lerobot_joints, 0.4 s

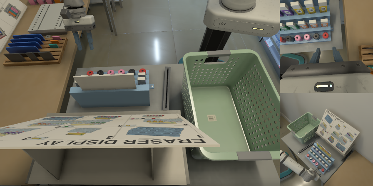R joints 59 61 54 -153 -62 91, 526 -587 943, 40 12 -91, 32 -95 1, 40. Torso joints 528. Camera 931 -164 1427, -45 -22 -86, -32 94 -7
{"j1.pos": 58.5, "j2.pos": 60.5, "j3.pos": 53.6, "j4.pos": -152.5, "j5.pos": -62.1, "j6.pos": 90.6, "grip.pos": 36, "t1.pos": 528.3}

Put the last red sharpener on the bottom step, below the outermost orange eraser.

{"done": true}
